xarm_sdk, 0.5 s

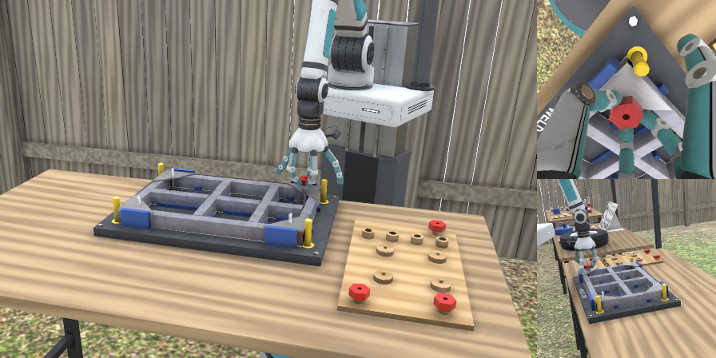R 377 55 75, 0 -1 -100, 96 26 0, 32, tips 0 -23 146, 88 -28 145, 14 19 146, -15 21 146, -94 -31 144. Base. Camera 1562 786 597, -76 -55 -35, -59 80 2
arm.set_servo_cartesian([376.5, 55.1, 74.6, 179.9, 0.3, 105.2])
arm.set_gripper_position(172)
arm.move_thumb(0.0, -23.2, 145.6)
arm.move_index(88.4, -28.5, 144.8)
arm.move_middle(13.9, 18.9, 145.8)
arm.move_ring(-14.7, 20.7, 145.9)
arm.move_little(-94.1, -30.9, 143.7)
base.move(0.0, 0.0, 0.0)

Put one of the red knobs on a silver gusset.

arm.set_servo_cartesian([378.1, 55.9, 74.7, 179.9, 0.0, 47.0])
arm.set_gripper_position(92)
arm.move_thumb(0.0, 4.5, 127.8)
arm.move_index(88.5, -28.5, 144.7)
arm.move_middle(-2.0, -0.9, 131.0)
arm.move_ring(0.8, -4.5, 128.1)
arm.move_little(-99.5, -32.6, 139.7)
